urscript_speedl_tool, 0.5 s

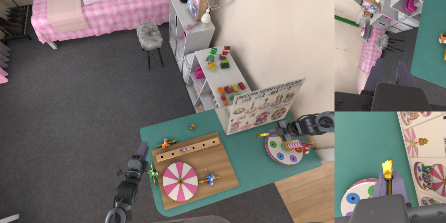R 562 745 159, -17 98 5, -17 -8 98, 12. L -107 679 83, 22 38 90, 13 90 -41, 28. Base. Head -6 69. Camera 880, 0 93 36, 100 0 0

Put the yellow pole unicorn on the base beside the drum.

speedl(in_tool([-0.223, -0.025, -0.020, 0.16, -0.24, -0.27]), a=5) # right
rq_move(255) # right
speedl(in_tool([0.000, 0.000, 0.000, 0.00, 0.00, 0.00]), a=5) # left
rq_move(179) # left
set_base([0.000, 0.000, 0.000])
set_head([0.00, 0.00])
